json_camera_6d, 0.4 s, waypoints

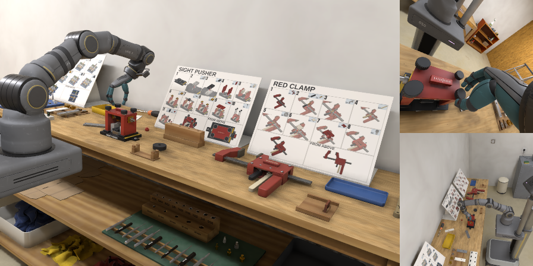R -329 -124 1378, -7 96 28, -93 5 -38, 28, tips 12 19 105, 20 60 105, 6 60 105. Base. Camera 422, 7 -96 -28
{"arm": {"position": [-0.329, -0.124, 1.378], "rotation": [0.374, 0.287, -0.882, -0.925, 0.046, -0.377], "gripper": 0.028, "thumb": [0.012, 0.019, 0.105], "index": [0.020, 0.060, 0.105], "middle": [0.006, 0.060, 0.105]}, "base": [0.000, 0.000, 0.000]}

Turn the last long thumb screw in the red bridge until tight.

{"arm": {"position": [-0.330, -0.119, 1.381], "rotation": [0.562, 0.269, -0.782, -0.824, 0.107, -0.556], "gripper": 0.027, "thumb": [0.012, 0.019, 0.105], "index": [0.020, 0.059, 0.105], "middle": [0.006, 0.060, 0.105]}, "base": [0.000, 0.001, 0.000]}
